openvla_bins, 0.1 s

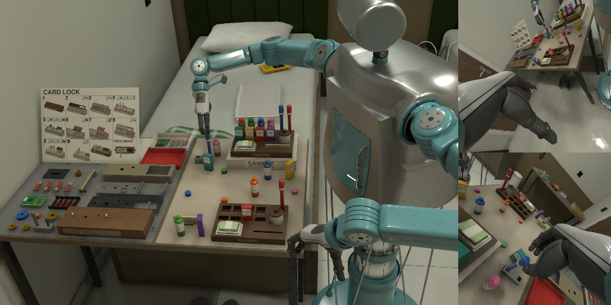R -83 -90 1764, 10 83 56, -11 56 -82, 29, tips 15 25 124, 24 69 126, 6 69 125. L 198 247 1060, 9 83 56, 72 33 -61, 96, tips 15 12 123, 21 -106 124, 4 -106 125. Base. Camera 1854, -9 -83 -55

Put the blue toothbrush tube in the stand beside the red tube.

128 134 132 128 128 128 76 128 129 128 128 127 128 128 127 128 128 128 128 128 128 128 255 128 128 128 128 128 128 128 128 128 128 128 128
